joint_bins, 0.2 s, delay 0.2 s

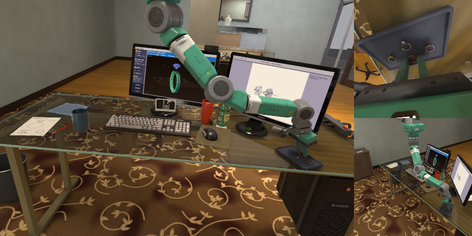R joints -151 41 -41 53 33 -66 -18, -656 72 26, -35 -13 -93, 33 -94 0, 23. Torso joints 214. Base. Camera -103 968 528, 2 -92 -40, -100 -5 7

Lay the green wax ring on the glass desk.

128 128 128 128 128 128 128 89 128 128 128 128
